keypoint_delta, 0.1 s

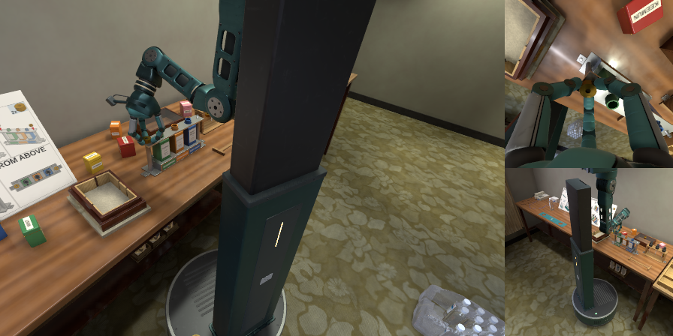R -285 497 752, -1 100 -1, 46 1 89, 22, tips 0 -21 152, 16 9 152, -16 9 151. Base. Camera 634, 7 61 79, 99 -12 0

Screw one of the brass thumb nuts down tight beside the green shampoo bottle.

R500499500503501518501500483t500508497i491495496m509495495 B500500500
